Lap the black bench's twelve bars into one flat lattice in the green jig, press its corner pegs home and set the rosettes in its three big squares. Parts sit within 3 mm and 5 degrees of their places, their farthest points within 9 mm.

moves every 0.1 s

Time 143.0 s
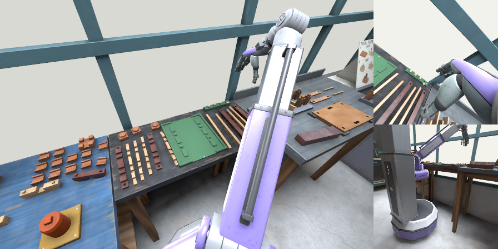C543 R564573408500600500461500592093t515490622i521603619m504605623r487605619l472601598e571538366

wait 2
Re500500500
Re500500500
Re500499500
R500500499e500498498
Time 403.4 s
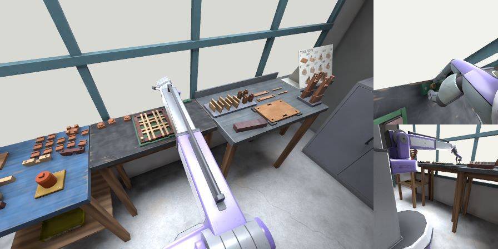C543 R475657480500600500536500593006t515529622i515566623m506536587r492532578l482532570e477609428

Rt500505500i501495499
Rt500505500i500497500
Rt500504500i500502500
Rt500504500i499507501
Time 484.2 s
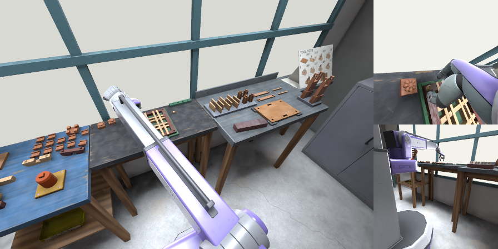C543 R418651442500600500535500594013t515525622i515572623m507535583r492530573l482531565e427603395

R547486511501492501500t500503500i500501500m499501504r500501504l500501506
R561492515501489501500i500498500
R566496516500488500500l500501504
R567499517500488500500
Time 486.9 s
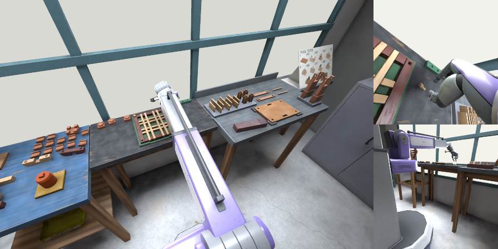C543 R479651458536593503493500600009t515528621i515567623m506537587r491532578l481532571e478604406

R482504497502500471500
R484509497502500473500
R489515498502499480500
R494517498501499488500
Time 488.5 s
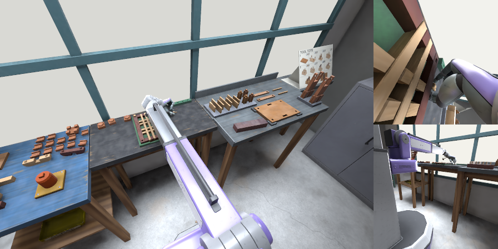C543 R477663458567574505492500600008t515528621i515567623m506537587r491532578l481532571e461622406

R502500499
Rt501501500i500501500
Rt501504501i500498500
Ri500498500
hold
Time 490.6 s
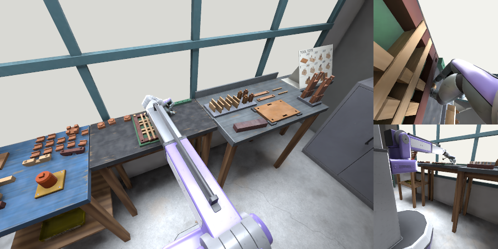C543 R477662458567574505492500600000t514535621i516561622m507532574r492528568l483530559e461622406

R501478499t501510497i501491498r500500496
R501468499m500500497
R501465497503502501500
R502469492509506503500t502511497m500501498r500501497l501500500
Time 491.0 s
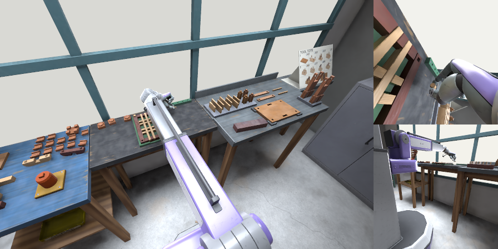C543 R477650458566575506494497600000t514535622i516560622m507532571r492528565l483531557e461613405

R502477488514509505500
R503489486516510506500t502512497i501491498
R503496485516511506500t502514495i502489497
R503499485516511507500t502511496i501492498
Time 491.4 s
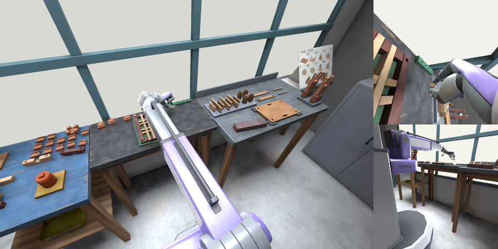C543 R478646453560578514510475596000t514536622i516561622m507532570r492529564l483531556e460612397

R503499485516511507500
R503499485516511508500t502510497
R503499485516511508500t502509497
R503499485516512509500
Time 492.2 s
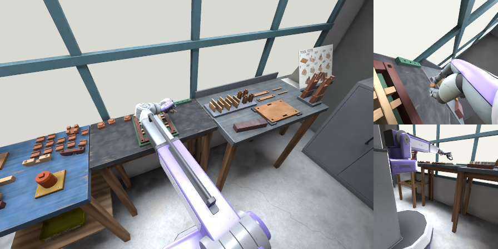C543 R479646441547582532548445569000t514536622i516562622m507532570r492529564l483531556e459619383

R503499485514511510500
R503499485514512511500
R503500485513512512500
R503500485513512512500
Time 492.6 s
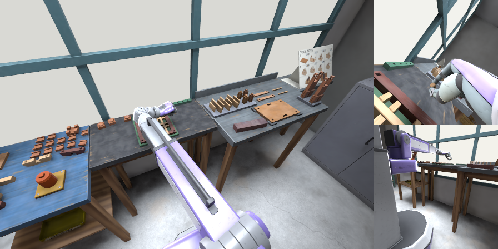C543 R480646435540582541567443548000t514536622i516562622m507532570r492529564l483531556e458621378

R503500485513512512500
R503499486512512512500
R503499486511511512500
R503499485512511513500
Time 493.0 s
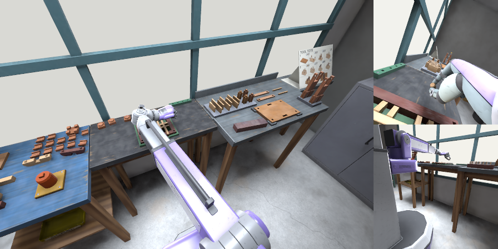C543 R480646431534580549580448529000t514536622i516562622m507532570r492529564l483531556e457621374

R503499485512511514500
R503500485511511514500
R503500486510511514500
R503500486510511514500
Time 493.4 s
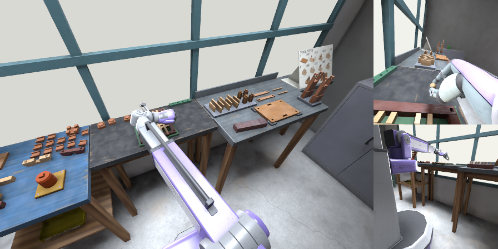C543 R481646424526577558593464506000t514536622i516562622m507532570r492529564l483531556e458619371

R503499486510511515500
R503499485510511515500
R503499485510511516500
R503500485509510516500
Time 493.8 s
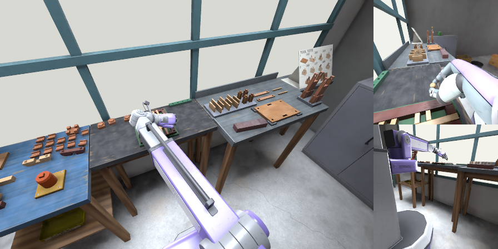C543 R482646419519573566598486487000t514536622i516562622m507532570r492529564l483531556e459617367

R503500485509510516500t501509497i502490498
R503500486509510516500
R503499486509509517500
R503500486508509517500
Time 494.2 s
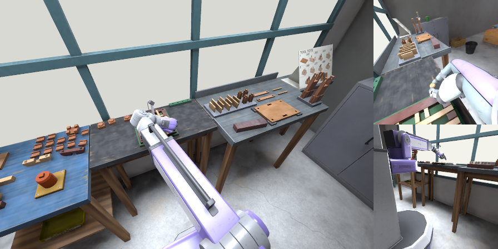C543 R482646413512567573596512474000t514536622i517560622m507532570r492529564l483531556e463613362

R503501486507509516500
R503503487507508515500
R503507490505506512500
R502513494502503507500
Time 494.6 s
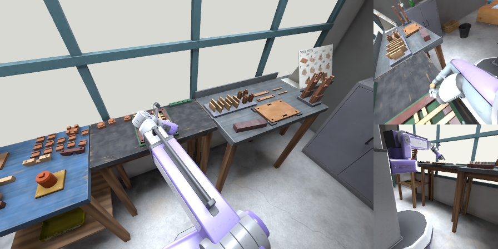C543 R483647409508563577589530466000t514536622i517560622m507532570r492529564l483531556e467612357

R501513498501501503500
hold
hold
hold
hold
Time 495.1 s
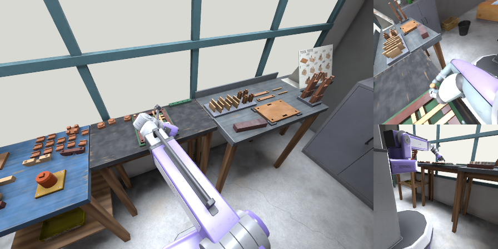C543 R483651408507562578588533466000t514536622i517560622m507532570r492529564l483531556e468614357

Rt502511496i500492498
R502500500
hold
hold
hold
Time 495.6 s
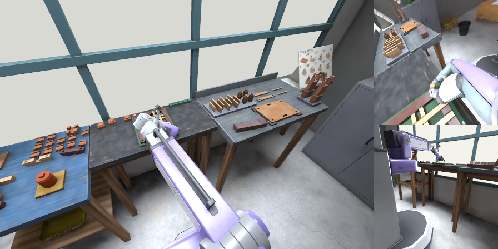C543 R483651408507562578588533466000t514536622i516560622m507532570r492529564l483531556e468614357

R502501500500499504500
R502502500500499507500
R502503500500499507500
R501504499501500506500
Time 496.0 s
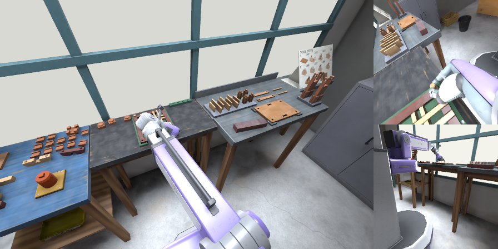C543 R483652409502563578586539467000t514536622i516560622m507532570r492529564l483531556e471613356

R501503499
hold
hold
R500500500498499499500
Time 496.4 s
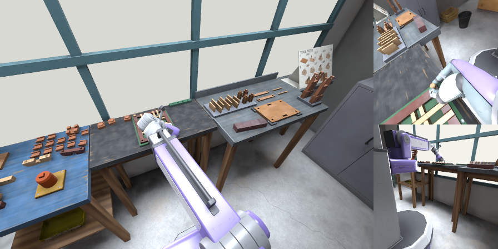C543 R483653408500562578585542467000t514536622i516560622m507532570r492529564l483531556e472614356

R500501500496498498500
R500501500496498498500
R501501500
hold
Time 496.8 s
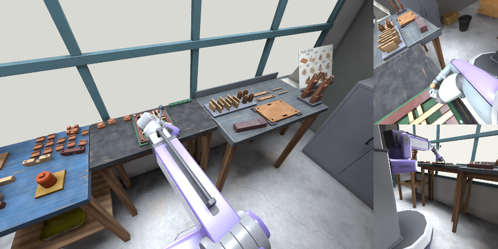C543 R483653408500565576586538467000t514536622i516560622m507532570r492529564l483531556e471614357

R501500500
hold
hold
R501500500
R501501500
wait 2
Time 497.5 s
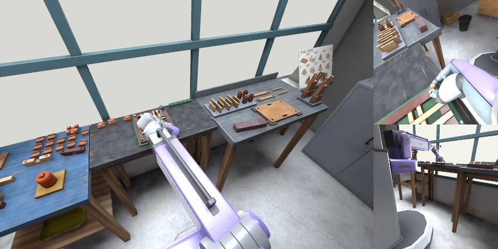C543 R483654409500565576586538467000t514536622i516560622m507532570r492529564l483531556e471614357

hold
R500500500499500497500
R500500500498500495500
R500500500499500496500
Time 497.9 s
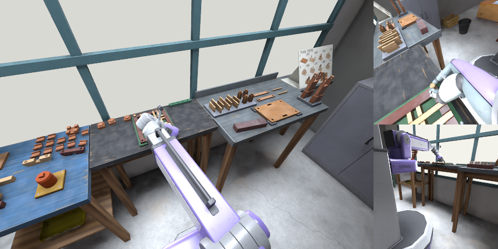C543 R483654409503566575588534467000t514536622i516560622m507532570r492529564l483531556e470615358

hold
hold
R499499501498500496500
R498499501497500492500
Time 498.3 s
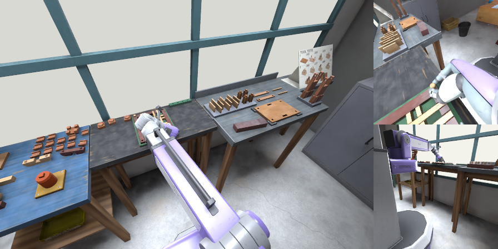C543 R482654409505567574589530466000t514536622i516560622m507532570r492529564l483531556e469615358

R498500501497500493500
R500500500t502512496
hold
Rt503514494i502489497
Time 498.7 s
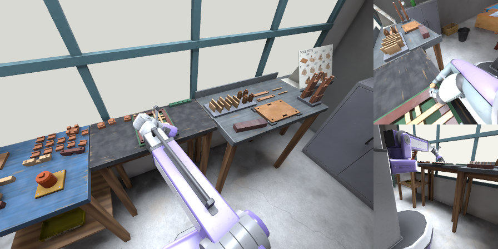C543 R482654409509568572590525466000t514536622i516560622m507532570r492529564l483531556e466616359

Rt502511496i501493498
R501500500499500498500i501492498
R499500501498500493500t501509497
R498500501497500490500
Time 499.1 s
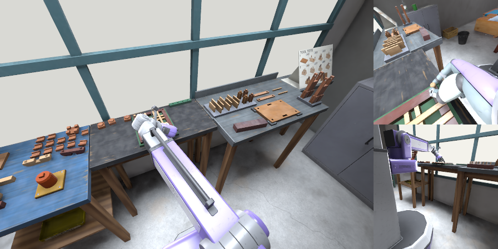C543 R482654409513569571592519465000t515537622i516562622m507532570r492529564l483531556e464617360

R497500501496500490500
R498500501497500493500t501511496i502488497
Rt501513495i502486496
R501500500500500499500t501515494i503483495
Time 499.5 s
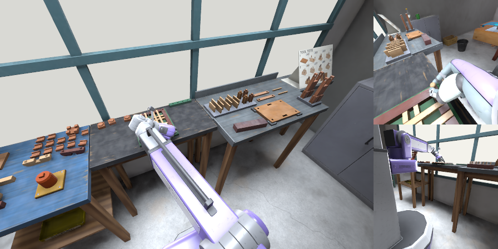C543 R481654409519570569593510465000t515537622i516561622m507532570r492529564l483531556e460619362

Rt501517493i503482494
Rt501520492i503480494
Rt501518493i502483495
R500500501498500499500t502519492i503480494
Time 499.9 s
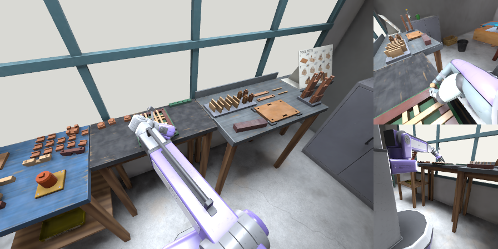C543 R481654409519570569593509465000t514536622i516560622m507532570r492529564l483531556e460619362

R500501501497500497500t502521491
hold
R500502500499500499500
hold
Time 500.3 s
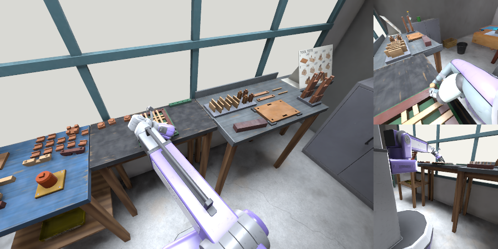C543 R481654409521571567593506465000t514536622i516560622m507532570r492529564l483531556e459620363

hold
hold
R501502500
hold
R501503500
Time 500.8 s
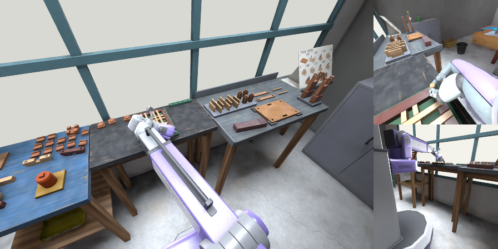C543 R484657405521571567593506464000t514536622i516559622m507532570r492529564l483531556e461622359

hold
R501503501
hold
hold
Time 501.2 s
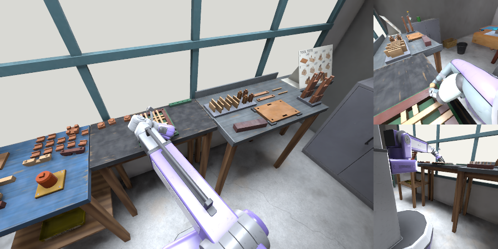C543 R484657405521571567593506464000t514536622i516559622m507532570r492529564l483531556e461623359

hold
R501503500
hold
R501504501
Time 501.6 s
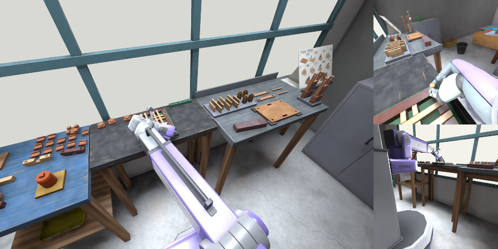C543 R484657405521571567593506464000t515536622i516559622m507532570r492529564l483531556e461623359

hold
hold
hold
R501501500
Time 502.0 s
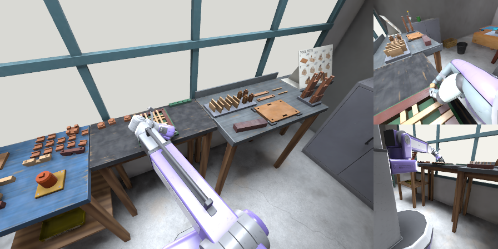C543 R481656409521571567593506465000t514536622i516559622m507532570r492529564l483531556e459621363

hold
hold
R501502500
R501503500
hold
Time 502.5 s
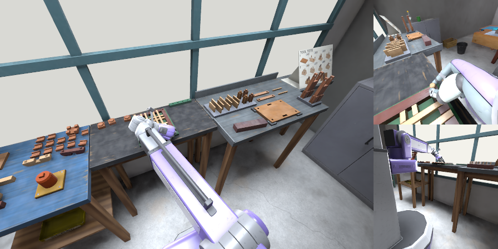C543 R484658405521571567593506464000t514536622i516559622m507532570r492529564l483531556e462623359

R501503500
hold
hold
R501503501
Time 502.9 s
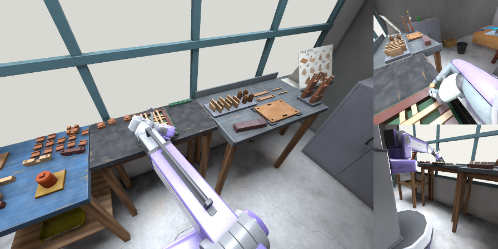C543 R484658405521571567593506464000t515536622i516559622m507532570r492529564l483531556e462624359

R501502501
R501501501
R501500501
hold
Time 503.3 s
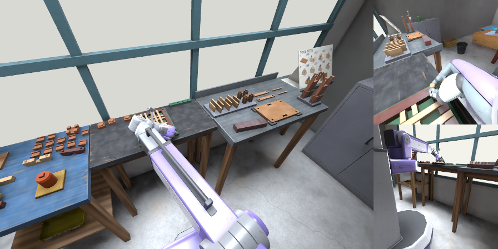C543 R484658405521571567593506464000t514536622i516559622m507532570r492529564l483531556e462623359

hold
Rt501517493i502486496
Rt501506498i501495499r500500499
Rt500499500i500501500r500499500
Rr499500500
Rt500499500i500501500r500500499
Rr500501499
Rt500497500i500502501
Rt500493500i499506501m500500504r500500503l500500503
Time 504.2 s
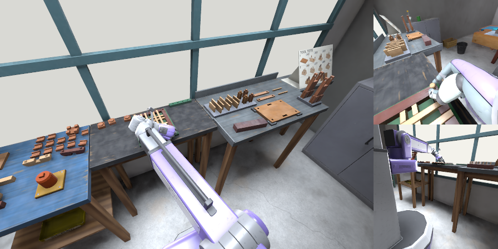C543 R481656409521571567593506465000t514534622i516562622m507532570r493529564l483531557e459621363

R501500500t500490500i498511501m500500507r499501507l499500505
Ri499508501m500502511r499500505l499501510
Rt501496500i500504500m500501506r499500503l500500506
Rm500501503r499501507l500501505
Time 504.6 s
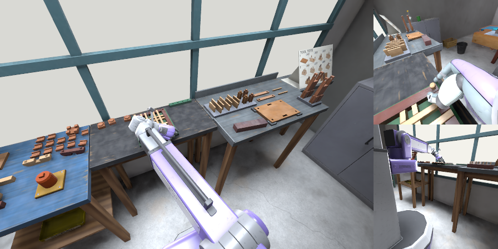C543 R481656409521571567593506465013t514525622i515571623m507533579r492529571l482531563e459621363

Rm500501503
Rr500502504
Rm499501503r500501502l500501505
Rm499501503
Rm500501503r500500501
Rm500501503
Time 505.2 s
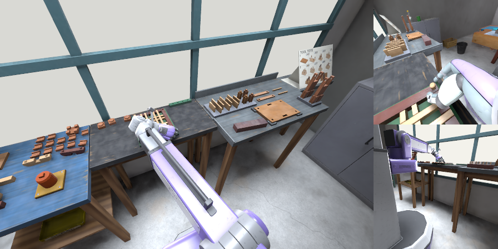C543 R481656409521571567593506465014t515524622i515571623m506535585r491531578l482532570e459621363

Rm500501502
hold
R501494500
R501483500
R501478500497497497500
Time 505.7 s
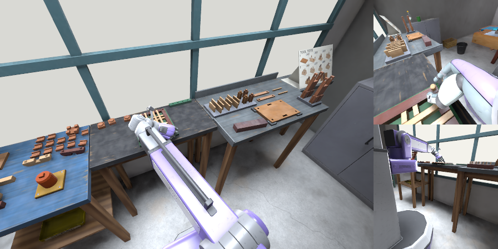C543 R481653409521571567593506465014t515524622i515571623m506536586r491531578l482532570e459619363

R501479500491491492500
R501486501486486488500
R501492501483482486500
R501496502481480486500
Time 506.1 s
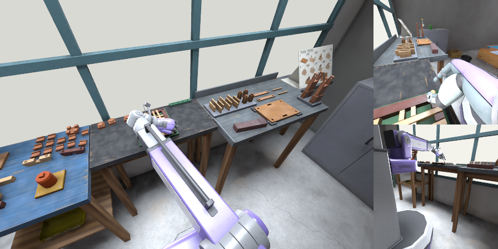C543 R481647409521579557598487482014t515524622i515571623m506536586r491531578l482532570e459615363

R501498501481480487500
R501498502481479488500
R501499501482478489500
R501499501483478490500
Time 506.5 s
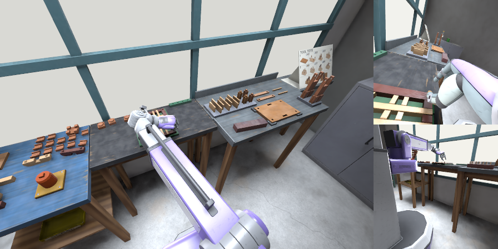C543 R481647409521589540594470517014t515524622i515571623m506536586r491531578l482532570e461614361

R502499501483479492500
R501499501485483494500
R501499501490487496500
R501499500494492498500
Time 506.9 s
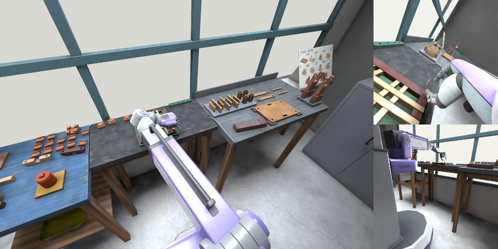C543 R481647409522594527583468546014t515524622i515571623m506536586r491531578l482532570e464612360

R501499500
hold
hold
hold
Rt504502500i500503500m500501502
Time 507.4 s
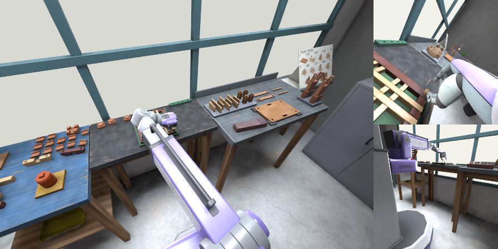C543 R481647409521594525581469549014t515524622i515571623m506536586r491531578l482532570e465611360

Rt528515498i500523498m499507514r499503505l500501502
Rt547535486i501546489m497548536r497522529l497506514
Rt547553470i507558475m496586527r491571537l487535531
Rt522561458i508545474m498597500r493593517l478572520
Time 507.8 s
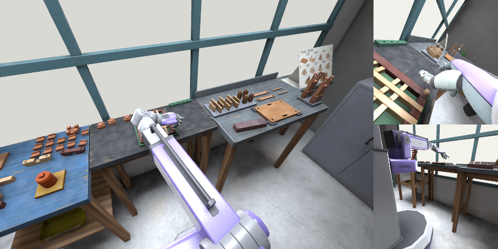C543 R481647409521594525581469549031t568564604i519623608m503597624r486572616l476550595e465611360

Rt494551461i509525479m501566482r494586487l481578498
Rt484530478i506510489l486554482
Rt491510493i502500499m501507494r500518487
Rt497494505i495479518m500485510r500498502l498503496
